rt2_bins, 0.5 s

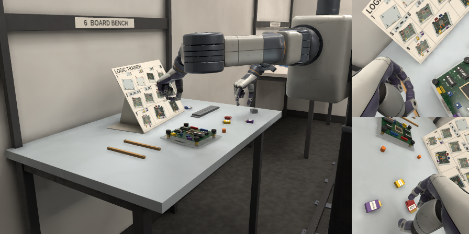R 431 -149 84, 1 2 -100, 45 89 2, 26, tips 15 18 125, 15 75 125, 6 44 75, -10 40 66, -22 40 59. L 469 311 161, -1 0 -100, -100 0 1, 0, tips 17 -39 106, 19 -51 108, 7 -44 68, -10 -41 60, -22 -40 54. Base. Camera -324 1189 433, 64 -72 -27, -75 -66 0

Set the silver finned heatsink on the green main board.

0 136 35 123 127 130 97 187 128 128 128 128 128 128 128 128 128 128 128 128 128 128 128 128 128 128 128 128 128 255 128 128 128 128 128 128 128 128 128 128 128 128 128 128 128 128 128 128
